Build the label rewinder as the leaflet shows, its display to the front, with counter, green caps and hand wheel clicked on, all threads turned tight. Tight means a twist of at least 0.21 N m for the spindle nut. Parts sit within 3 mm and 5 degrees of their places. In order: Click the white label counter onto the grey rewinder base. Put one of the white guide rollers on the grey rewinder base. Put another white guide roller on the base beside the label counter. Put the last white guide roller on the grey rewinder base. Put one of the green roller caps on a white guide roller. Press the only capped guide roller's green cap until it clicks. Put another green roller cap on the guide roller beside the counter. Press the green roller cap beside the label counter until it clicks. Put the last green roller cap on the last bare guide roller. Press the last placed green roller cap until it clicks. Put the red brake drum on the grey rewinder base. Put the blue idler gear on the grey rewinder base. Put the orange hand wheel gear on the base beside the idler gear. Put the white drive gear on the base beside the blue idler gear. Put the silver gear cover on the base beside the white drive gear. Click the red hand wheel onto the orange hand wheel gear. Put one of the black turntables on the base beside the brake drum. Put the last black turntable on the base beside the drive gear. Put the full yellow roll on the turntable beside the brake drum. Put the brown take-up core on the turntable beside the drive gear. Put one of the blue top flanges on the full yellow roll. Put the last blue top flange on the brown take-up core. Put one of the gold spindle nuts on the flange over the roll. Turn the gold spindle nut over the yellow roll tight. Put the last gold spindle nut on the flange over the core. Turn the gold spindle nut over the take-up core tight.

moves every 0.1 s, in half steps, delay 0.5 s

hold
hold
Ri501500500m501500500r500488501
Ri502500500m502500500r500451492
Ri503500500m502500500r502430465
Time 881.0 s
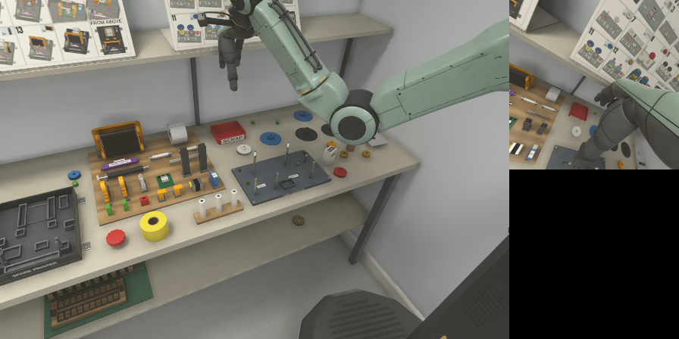C542 R488598454500600500478500598115t519487648i527625649m505626650r484626645e561594396

Rm502500500r503442438
Rr503474446
Rr501495471
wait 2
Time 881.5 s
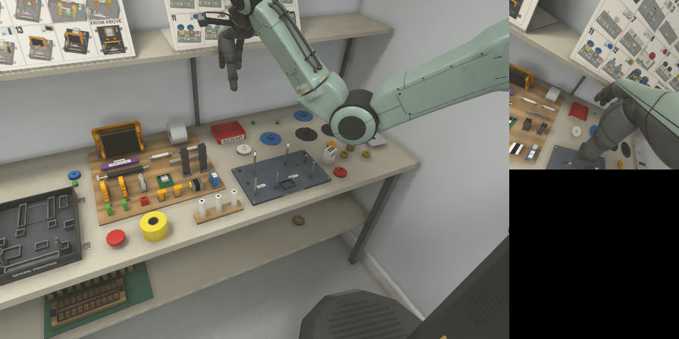C542 R488598454500600500478500598115t519487648i529625649m507626650r483574635e561594396

R500504500
R500518500e500518500
R500534500e500536500
R500546500e501546499
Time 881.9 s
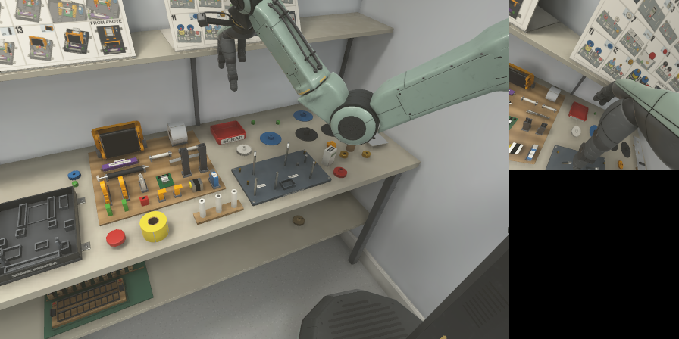C542 R488598454500600500478500598115t519487647i530625649m508626650r486548581e561594396

R500552500e504546498
R500548500e504544498
R500540500e500540500
R500536500e499540501
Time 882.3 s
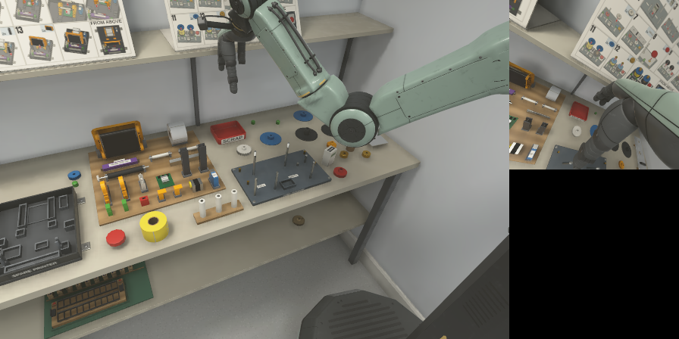C542 R488603453500600500478500598115t519487647i530625649m508626650r487548580e561598396

R501534501e499540501
R501524501e495532503
hold
hold
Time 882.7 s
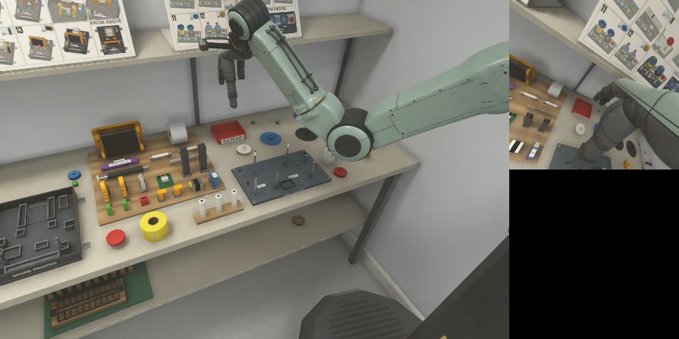C542 R488613454500600500478500598115t519487647i530625649m508626650r487548580e561607396

hold
hold
hold
R523512504500496500500t500502501i500495501m500498500
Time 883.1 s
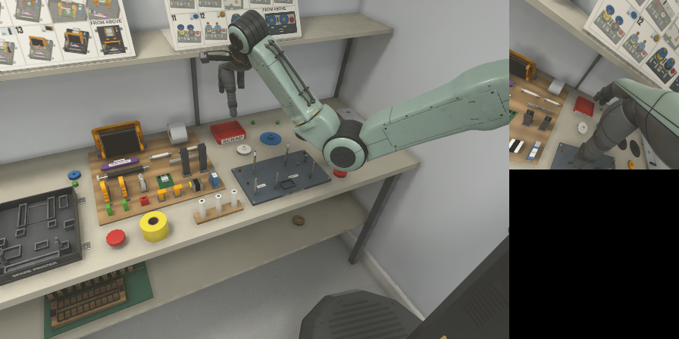C542 R488619454500600500478500598115t519487647i530625649m508626650r487548580e561613396

R549524509500494500500t500506501i500492501m500494500
R573534514500490500500t500509501i500490500m500491500
R589540518500486500500t500511501i500490500m500490500
R596544519500486500500t500509501i500490500m500489500
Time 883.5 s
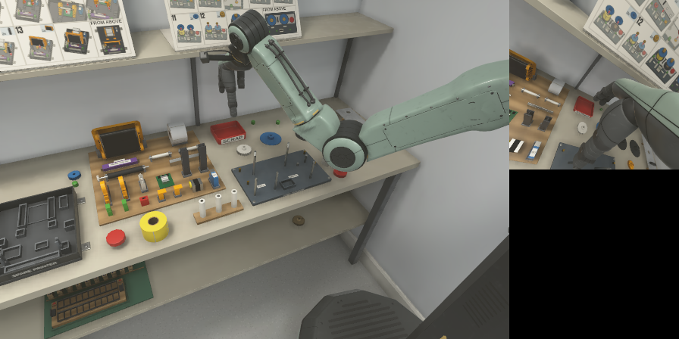C542 R488618454500600500478500598115t519487647i530625649m508626650r487548580e561614396

R596544519500486500500t500506500i500490500m500489500
R594546517499486499500t500503498i500489500m500489500
R593546519499486499500t500502498i500489500m500490500
R595546520500486500500t500506500i500489500m500490500
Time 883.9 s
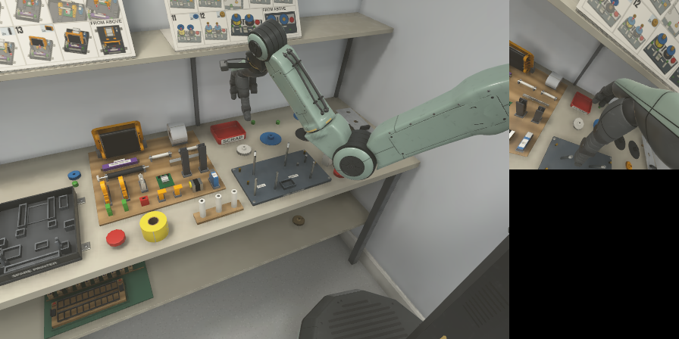C542 R503625456500600500471500596101t520495648i530613650m508617650r487548580e573623396

R596546519500486500500t500509500i500490500m500489500
R597544517499484499500t500511500m500489500
R594544517499484499500t500511500i500495500m500490500
R594546517501486499500t500511500i500495500m500495500
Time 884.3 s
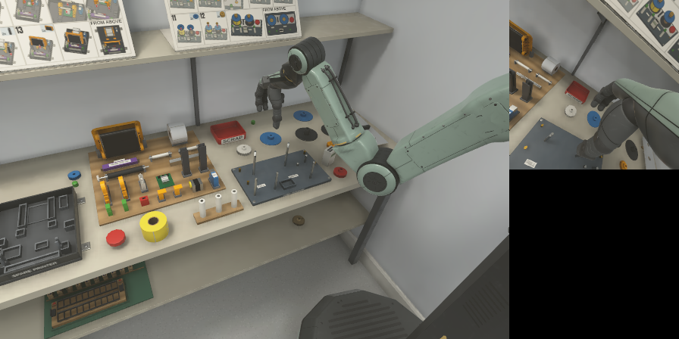C542 R524635460500600500460500592079t520503649i530599650m508602650r487548580e591633394

R596546516501486499500t500511500m500497500
R596546516500486500500t500503500m500497500r500500499
R593544516500486500500t501517497i499491498m500490497r500501497
R587542513500488500500t500501500i501500500m501500500r500501500
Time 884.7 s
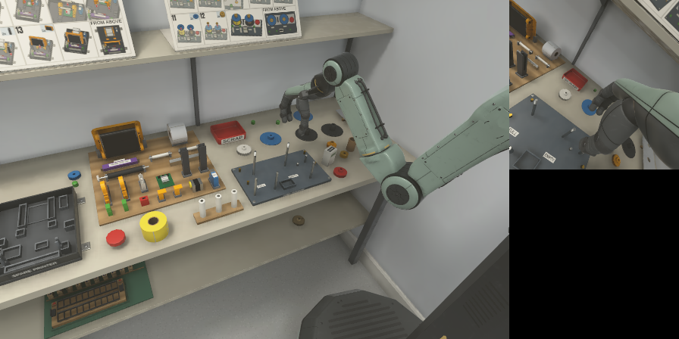C542 R545645464500600499449500586055t520515649i530589650m508589650r487548580e608640388

R576540511501490499500t500502500i501501500m500501500r500500501
R551538508500492497500t499496501i501505501m500505502
R529534504
R511524502500498500500
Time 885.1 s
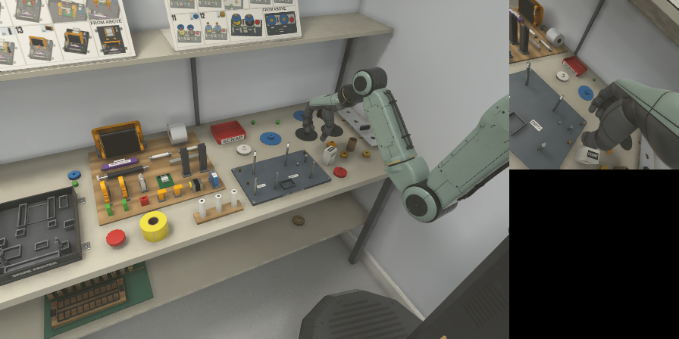C542 R566655468499600500440500580038t520526648i530583650m508583649r487548579e620643380

R503516500
hold
R500502500
hold
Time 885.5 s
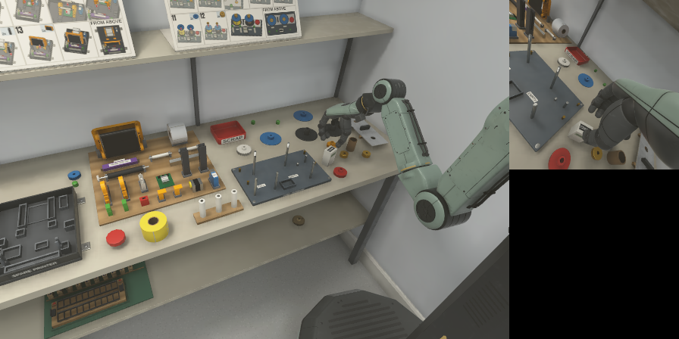C542 R579663469500600500435500576039t520527649i531585650m508585650r487548580e623643376

hold
hold
R500510500501496499500
R503520500501494499500
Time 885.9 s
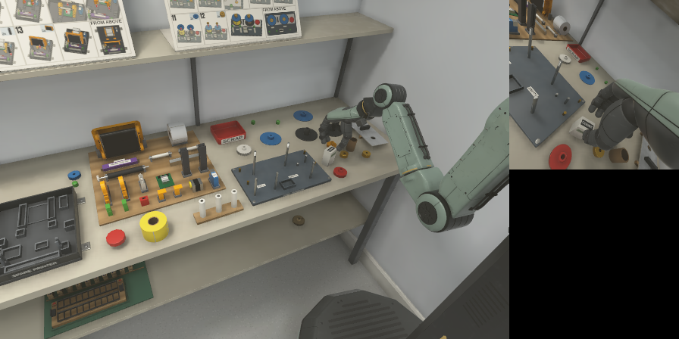C542 R579666470500600500435500576040t519527649i531585650m508585650r487548580e624643375

R503528500500494500500
R500532500
R500530500
R500526500t500503500i500498500m500497500
R500518500m500498500
R500512500t501510498i499495499m500495498r500500498
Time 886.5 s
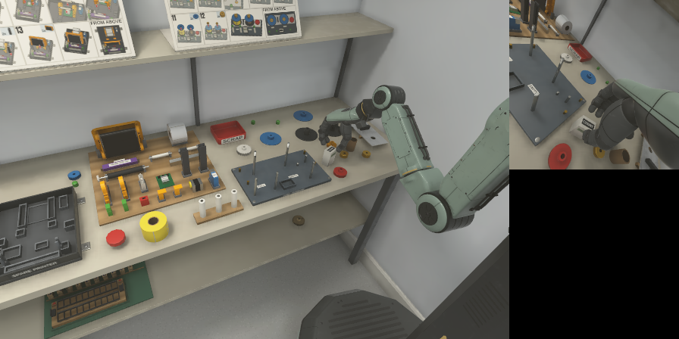C542 R579668470500600500433500574040t519527649i531585650m508585650r487548580e624644374

R500506500t500501500i500499500m500499500r500500499
Rt500506499i500496499m500496499r500500499
Rt501511498i499494499m500494499r500500497
Rt501512497i499493499m500493498
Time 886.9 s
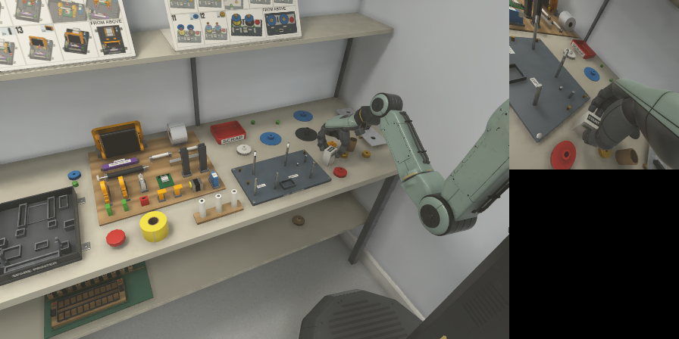C542 R579675470500600500432500573037t520528649i531584650m508584650r487548580e625644372

Rt501515496i499492498m500492497r500500496
Rr500500497
Rt501516496i499491498m499491497r500500497
Rr500501497
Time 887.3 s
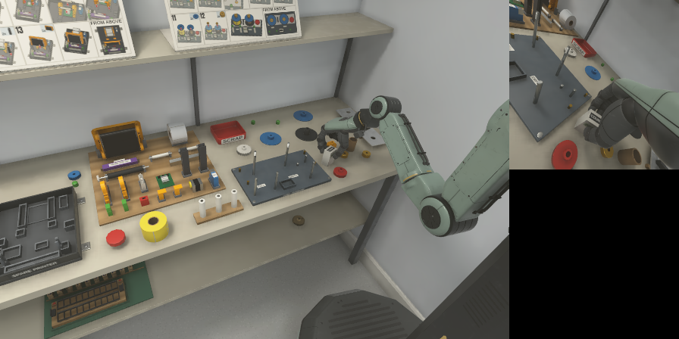C542 R579676470500600500432500573027t520534648i531580649m508580649r487548578e625644371

Rm499491497r500501497
Rr500501497
R500490497
R498472490500502500500t501517495r500501498
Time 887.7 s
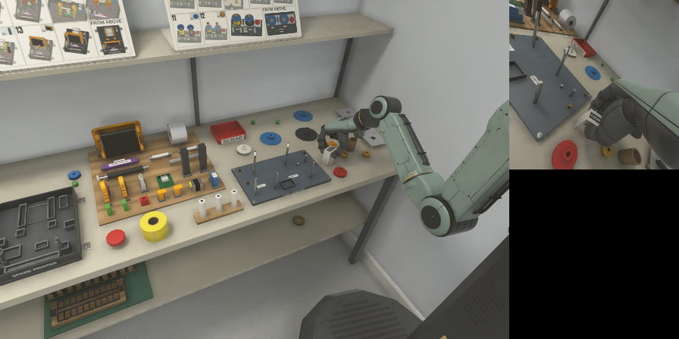C542 R579676470500600500432500573023t520536648i530579649m508579649r487549574e625644371

R493460469500504500500
R487458440500508500500
R479460422500512500500r500501499
R471462412500514500500
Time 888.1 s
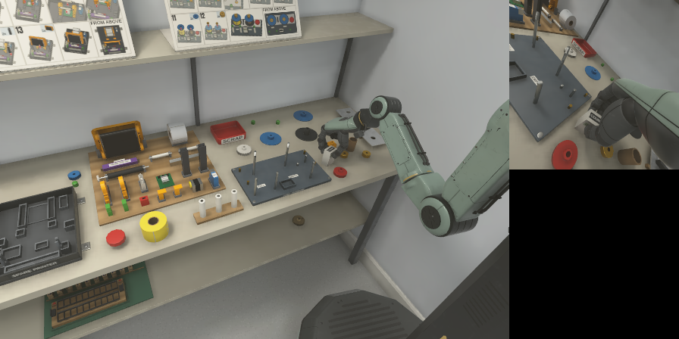C542 R579676470500600500432500573023t520536648i530578650m508578649r487550570e625644371

R465468416500514500500
R459472420500512500500
R453478429497512500500
R443488441497510500500
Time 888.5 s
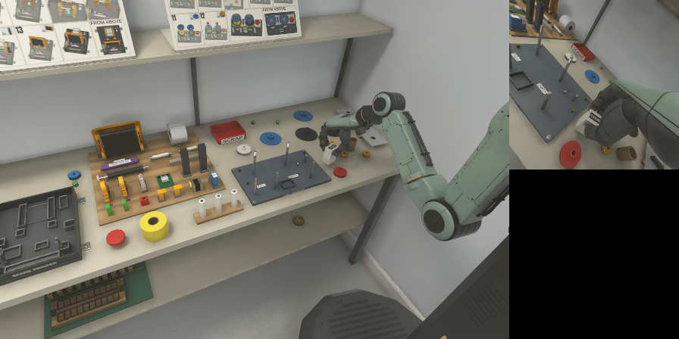C542 R577667460500600500436500577023t520536648i530578650m508578649r487551568e627644364

R432498456499510501500
R419508476500512500500
R413520492500512500500
R417524503499512501500
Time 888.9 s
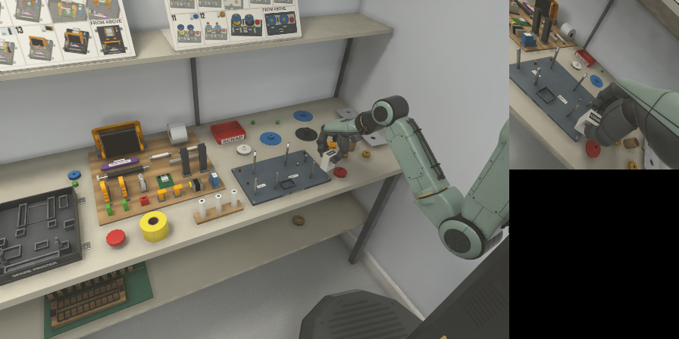C542 R570661444500600502443499582023t520536648i530578650m508578649r487551568e632643357

R430524507499510501500
R451524507500506503500
R469524505501504501500
R486518504
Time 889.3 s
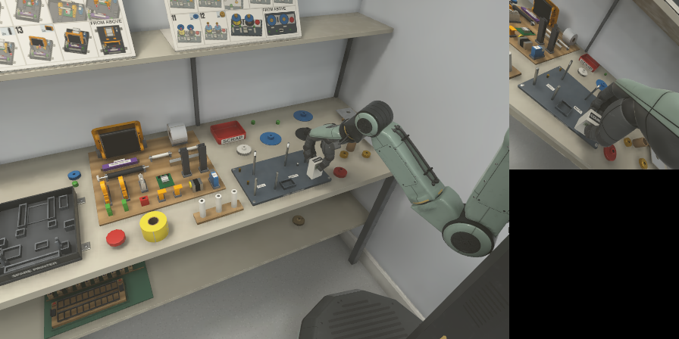C542 R553661434501600502452499588023t520536648i530578650m508578649r487551568e629644363

R496512502
R500506500499500501500
Rt500517495m500492498
hold
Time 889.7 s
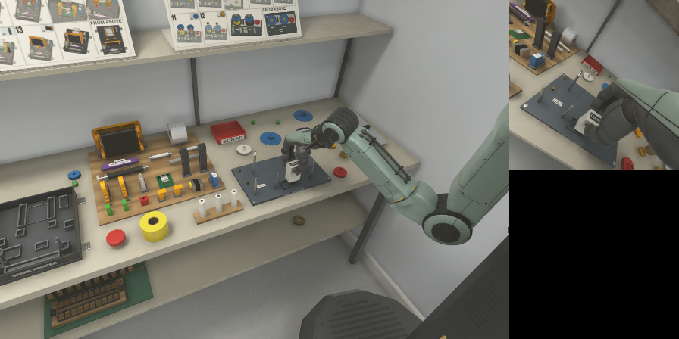C542 R539666435501600501458499591023t520536648i530578650m508578649r487551568e622644368

hold
hold
R503502500499498501500
R503506500497496503500
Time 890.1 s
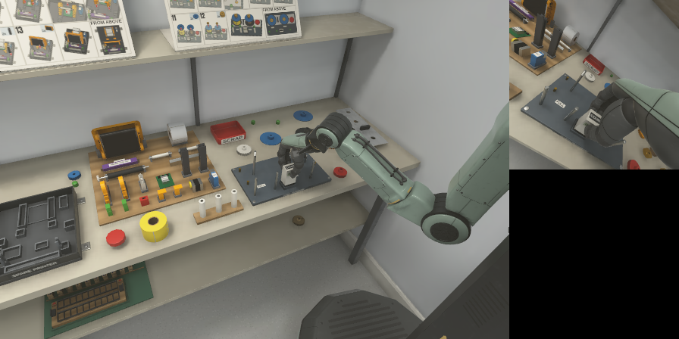C542 R538669436500600501459499591023t520536648i530578650m508578649r487551568e623644368

R501510501
R500514500
R500514500
R501512499
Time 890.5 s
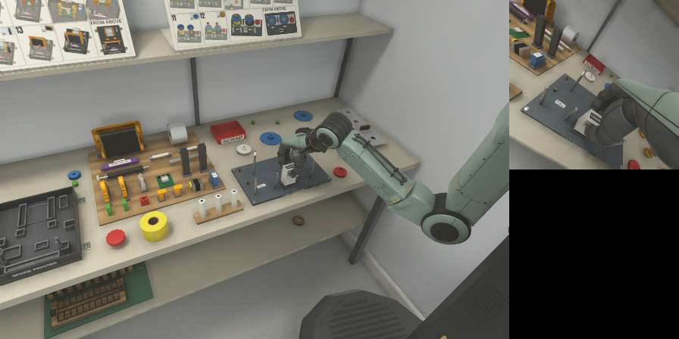C542 R538669436500600501458499591023t519537648i530578650m508579650r487551568e623644368

hold
R499502499
hold
R500500500
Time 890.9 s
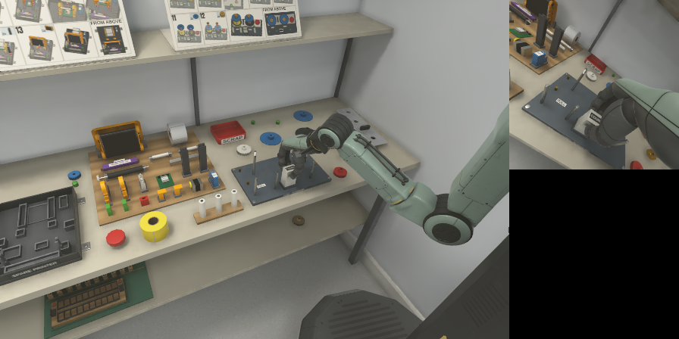C542 R538671436499600500457500590023t519537648i530578650m508579650r487551568e624644367

R500502500t502521493i499489497m499489496
R500510500t504535485i498482494m499482492r500500501
R500518500t505542481i498478492m499478490
R503528500t505543480i498477492m499477490r499500500
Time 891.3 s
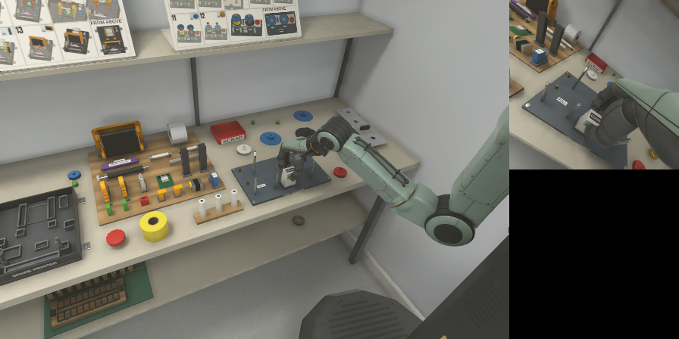C542 R538672436499600500457500590023t519537648i530578650m508578650r487551568e624644367

R503536500r500500499
R500540500t506543480
R500542500497500497500
hold
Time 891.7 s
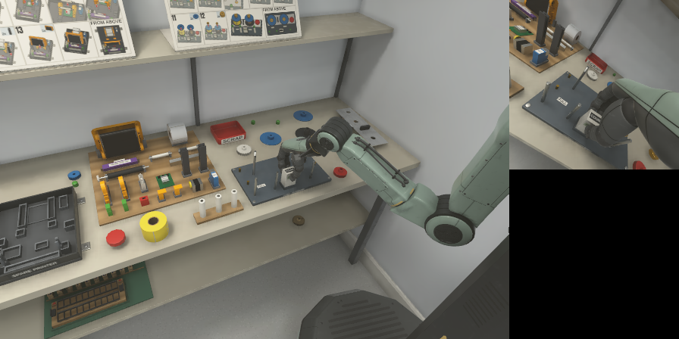C542 R538673436498600500457499590022t519537648i530578649m508578649r487551568e625644367

hold
R500528500
R500516500
R500506500
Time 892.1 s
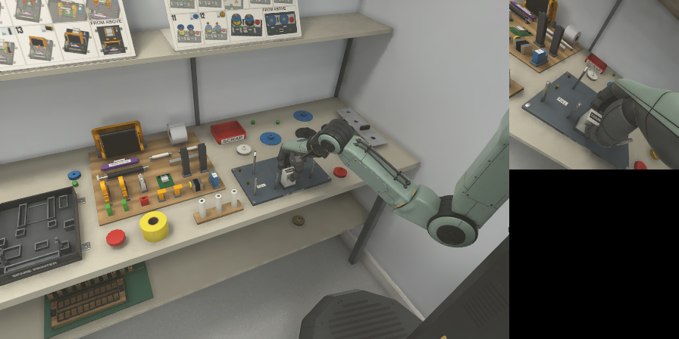C542 R538673436497600501457498590021t519537647i531577649m507577649r486551568e625644366

R500498500
R500496500
R500494500
hold
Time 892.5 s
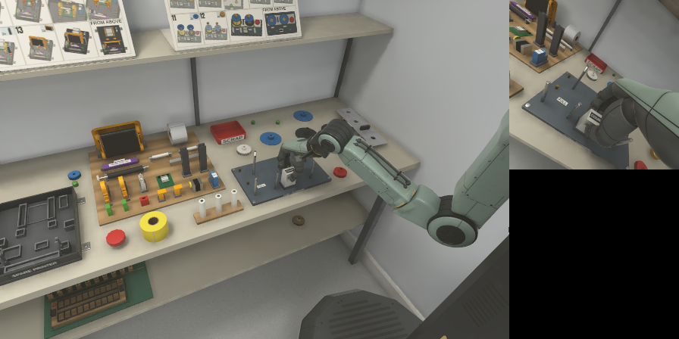C542 R538673436498600500457499590021t520537648i531577649m507577649r487551567e625644366

hold
Rt502524492i498489496m500488495
Rt500501500i500500501m500499500
Rt500499500i500501500m500501500
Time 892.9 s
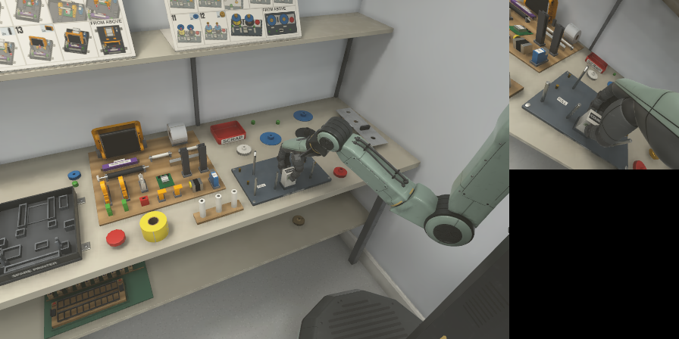C542 R538673436499600499457500590021t520537648i532577650m507577650r487551567e624644367

hold
Rt500500499i500501499m500500499
R501500499m500501500
Rt500496500i500505500m500505500r500500501
Rt500493500i500505500m500507500r500498506
Rt500495501m500504500r500499506
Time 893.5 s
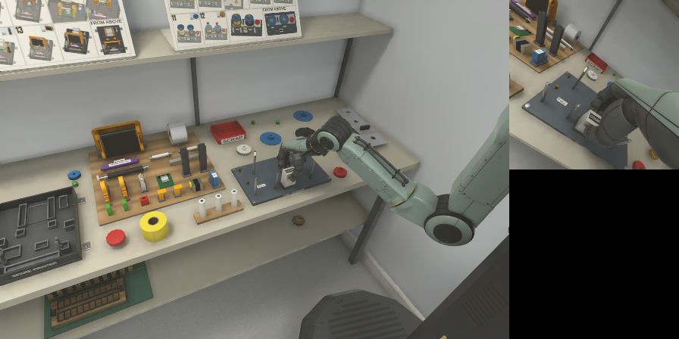C542 R538672436499600500457500590026t520534648i532579650m508579650r487551567e624644367

Ri499501500m501500500r500499507
Ri499499500m500498500r500499506
Rr500498505
Rr500499503
hold
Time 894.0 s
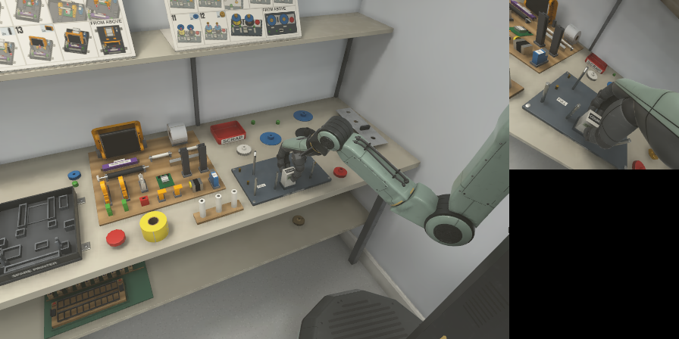C542 R538672436499600499457500590036t520529648i532584650m508585650r487550571e624644367

Rr500500501
R499488499
R496468499500498500500
R483454492500492500500t500504500i500498500m500497500
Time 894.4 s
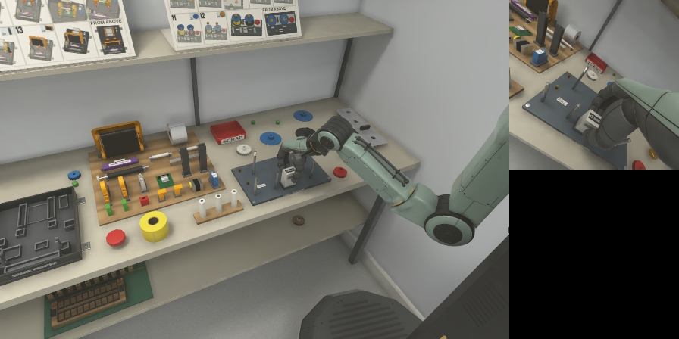C542 R538672436499600499457500590037t519528649i531583650m508584650r487548579e624644367

R461452481499488499500t500506500i500496500m500495500
R437460471500484500500m500495500
R421474462501482499500t500504500i500496500m500496500
R414484455501480499500t500504499i500499500m500498499
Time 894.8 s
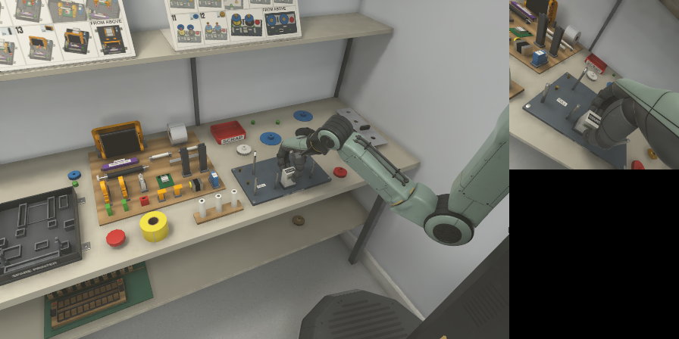C542 R538669435499600500456500590036t519528649i531583650m508583650r487548580e623644367

R412486454500480500500t501517495i499493498m500492497r500500498
R415488451497480500500t500501500i500499500m500499500r500501500
R416492449497480500500t500505499i500497500m500498500r500500499
R422496452500480500500t501512496i499493499m500494498r500500497
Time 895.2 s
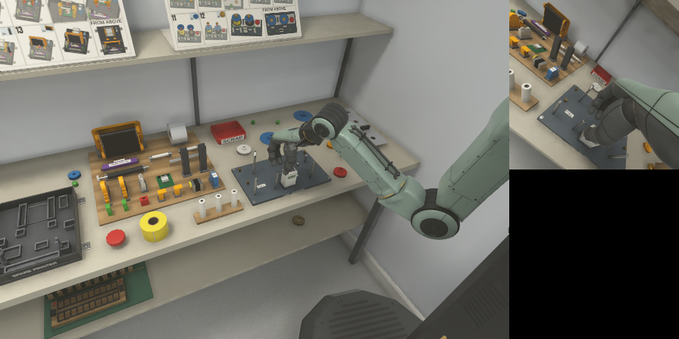C542 R525661429499600500447500584026t520534649i531579650m508578650r487548580e614643372

R431502457501482501500t500494501i500501501m500502501r500500501
R447510469500488503500r500500502
R468518482499492501500
R485522492
